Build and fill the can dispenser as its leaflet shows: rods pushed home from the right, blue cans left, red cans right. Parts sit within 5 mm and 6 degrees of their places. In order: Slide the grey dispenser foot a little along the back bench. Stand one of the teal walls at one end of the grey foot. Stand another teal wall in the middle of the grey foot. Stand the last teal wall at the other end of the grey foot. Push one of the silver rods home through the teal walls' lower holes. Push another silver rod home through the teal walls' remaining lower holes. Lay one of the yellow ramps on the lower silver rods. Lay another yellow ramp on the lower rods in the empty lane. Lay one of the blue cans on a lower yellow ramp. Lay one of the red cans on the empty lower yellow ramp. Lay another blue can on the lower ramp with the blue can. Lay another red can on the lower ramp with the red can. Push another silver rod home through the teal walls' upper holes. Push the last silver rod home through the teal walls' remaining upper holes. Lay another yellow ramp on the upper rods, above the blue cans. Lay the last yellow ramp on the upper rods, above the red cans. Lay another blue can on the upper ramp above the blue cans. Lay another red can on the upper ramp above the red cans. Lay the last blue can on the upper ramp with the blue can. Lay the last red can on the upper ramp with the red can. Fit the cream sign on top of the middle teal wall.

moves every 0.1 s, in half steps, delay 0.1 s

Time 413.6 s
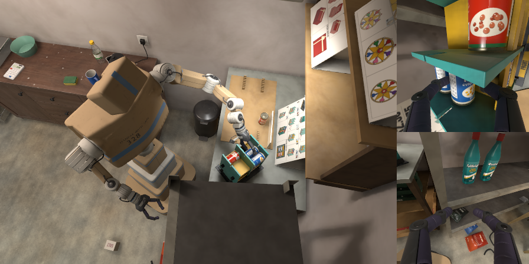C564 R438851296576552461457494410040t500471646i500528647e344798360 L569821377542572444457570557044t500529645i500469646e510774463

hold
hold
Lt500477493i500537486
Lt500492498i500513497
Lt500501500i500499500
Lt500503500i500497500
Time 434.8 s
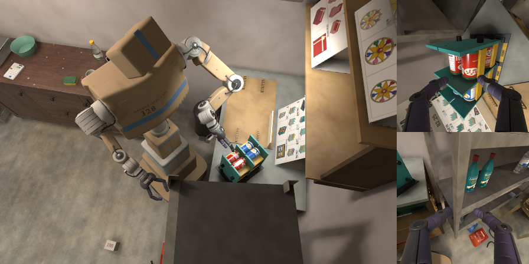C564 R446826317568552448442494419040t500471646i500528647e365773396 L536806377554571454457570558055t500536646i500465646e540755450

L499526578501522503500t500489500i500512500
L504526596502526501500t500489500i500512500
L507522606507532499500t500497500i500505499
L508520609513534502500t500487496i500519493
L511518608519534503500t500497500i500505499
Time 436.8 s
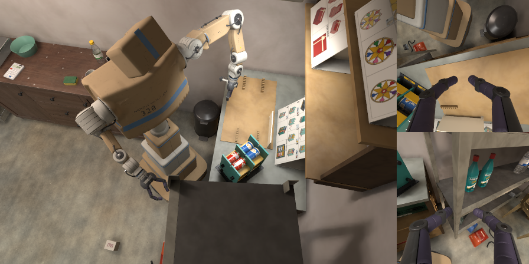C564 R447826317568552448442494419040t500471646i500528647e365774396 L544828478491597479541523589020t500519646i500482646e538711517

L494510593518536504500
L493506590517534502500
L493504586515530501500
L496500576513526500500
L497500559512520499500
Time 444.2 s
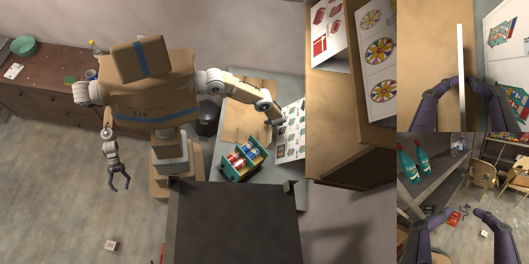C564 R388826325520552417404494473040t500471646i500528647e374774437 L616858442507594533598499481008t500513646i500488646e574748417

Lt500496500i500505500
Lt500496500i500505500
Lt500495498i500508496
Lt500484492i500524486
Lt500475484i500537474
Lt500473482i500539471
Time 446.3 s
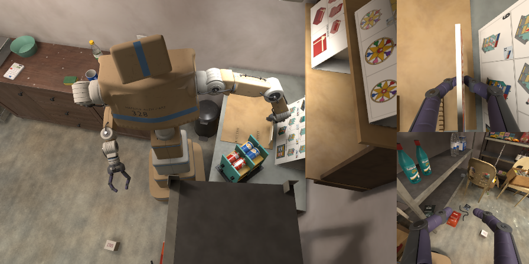C564 R388825324520552417404494473040t500471646i500528647e373774437 L615846442507594533598499481000t500507645i500492646e581731420

B508457522
B509453524
B508457522
B506468517
B503484509
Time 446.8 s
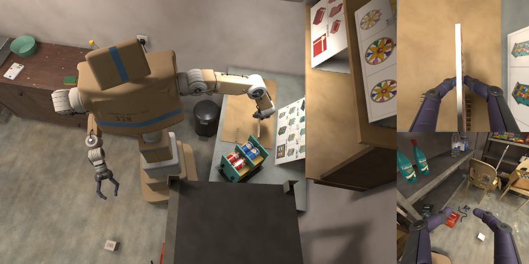C564 R372826314527552419406495466040t500471646i500528647e351774425 L591844448505594534599499488000t500507645i500492646e560730424

hold
hold
hold
hold
hold
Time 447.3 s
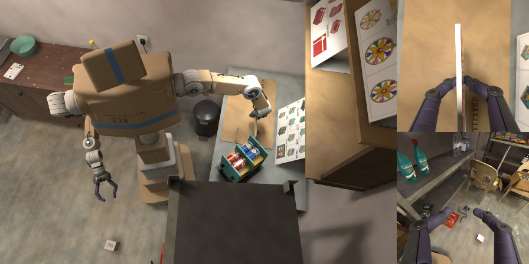C564 R373825312527552419407494464040t500471646i500528647e348773423 L589846449504594534599500490000t500507645i500492646e556731425

L476482508496492498500
R502498501 L456472516490484497500
L436458521485478499500
L423450520482472500500
L418442517481466502500
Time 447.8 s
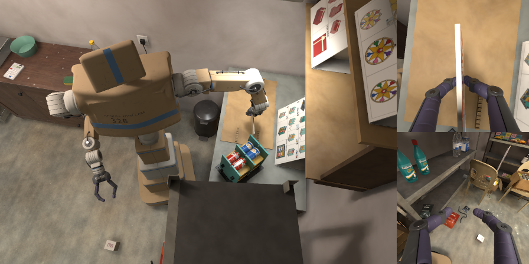C564 R372826312528552419407494464040t500471646i500528647e348773423 L581841452503596529600497499000t500507645i500492646e558721428

L425442507481464502500
L441442497483464503500
L455442487483464503500
L478442478485464504500
L494440468487462504500
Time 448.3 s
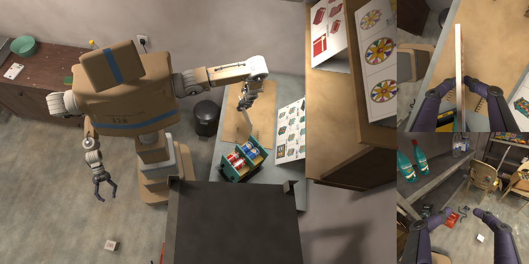C564 R372826312527552419407494465040t500471646i500528647e348773423 L564827452496599514595500530000t500507645i500492646e558703429

L512442459491462504500
L527442451493462505500
L537444449495462506500
L539448448496462507500
L535454457498462508500
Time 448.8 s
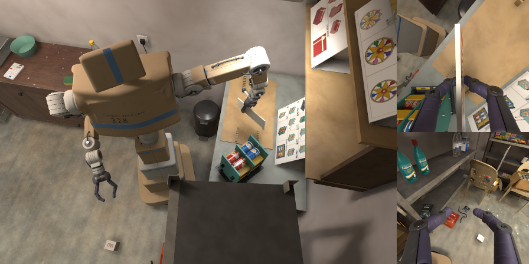C564 R372826312527552419407494465040t500471646i500528647e348773423 L568812441490599503579506560000t500507645i500492646e556689428

L532460462498462508500
L525464468499462511500
L516468472499464511500
L508472475499464511500
L504474475501464512500
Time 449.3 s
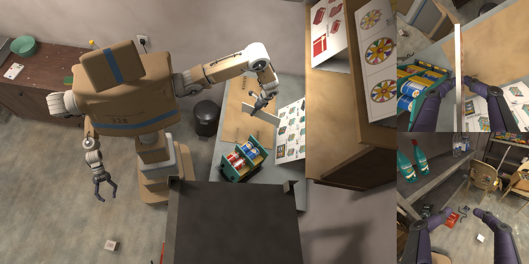C564 R372826312528552419407494465040t500471646i500528647e348773423 L575802431481598498553512584000t500507645i500492646e554685428

L496474471502464510500
L493472465502464510500
L488468456500464509500
L487464445499462506500
L481462430498462504500
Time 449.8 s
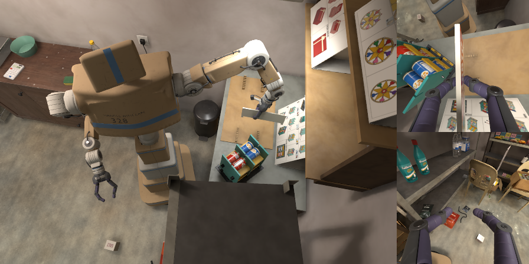C564 R372826312527552419407494465040t500471646i500528647e348773423 L575796422474596491521515597000t500507645i500492646e553682430

L476460419499462502500
L472458408498464499500
L471460403498464499500
R497498501 L469462397496464498500
L467468396497464501500
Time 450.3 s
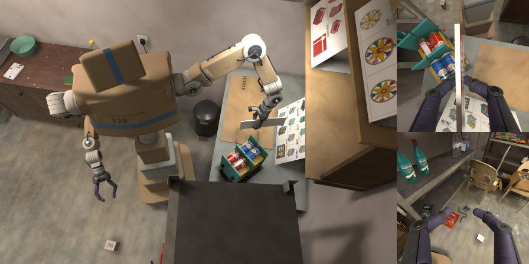C564 R372826312527552419407494465040t500471646i500528647e348773423 L569786400478596482488516598000t500507645i500492646e549675432

L462478401498464504500
L458488401501464507500
L458502414503466513500
L458514428503466517500
L461524445504470518500
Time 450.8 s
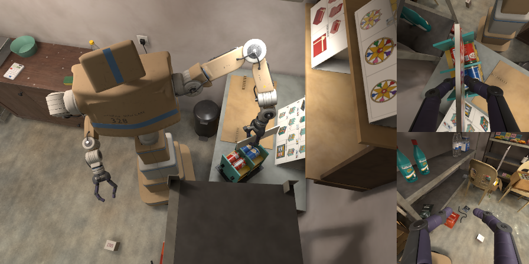C564 R372826312527552419407494465040t500471646i500528647e348773423 L560782374480595476457514589000t500507645i500492646e552679429

L465530458505476516500
L475532474504486511500
L486530488501492507500
L493516496
L497502501500500500500t500475485i500540470
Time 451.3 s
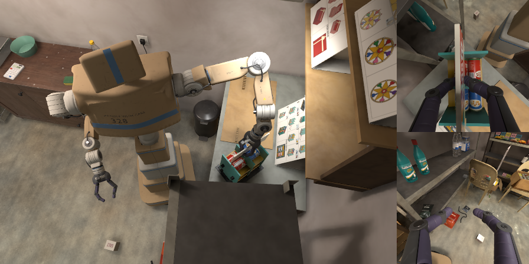C564 R372826312527552419407494465040t500471646i500528647e348773423 L553791364473593475440504580000t500507645i500492646e557692425

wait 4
L496496503
hold
L496496503
hold
hold
L492510498496498498500
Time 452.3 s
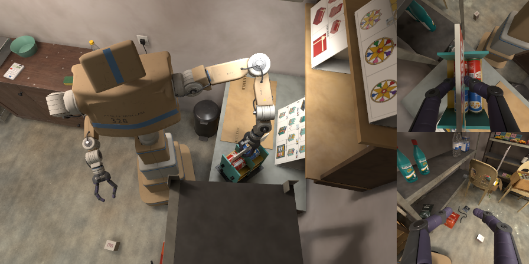C564 R372826312528552419407494465040t500471646i500528647e348773423 L553792364473593475440503580000t500507645i500492646e557693425

L487524494495496497500
L489522495
L496510500497498501500
L499506502496498503500
L498504504
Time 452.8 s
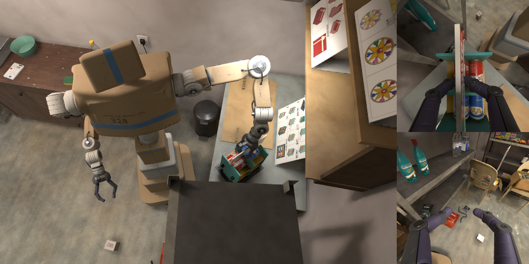C564 R372826312528552419407494465040t500471646i500528647e348773423 L551796363474592472438506578000t500507645i500492646e558696425

L496504503
L496504503
L500502500
L501498498499502502500
L501496498
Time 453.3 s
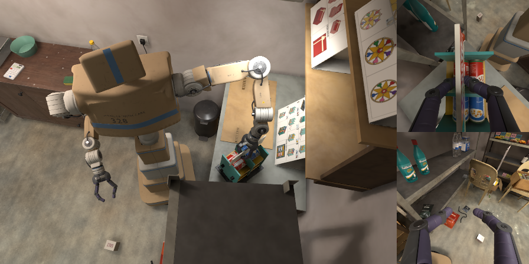C564 R372826312528552419407494465040t500471646i500528647e348773423 L552798363473592471438506578000t500507645i500492646e558697425

L499498497
L497500496498498499500
L495504497498496499500
L492508498
L491510500
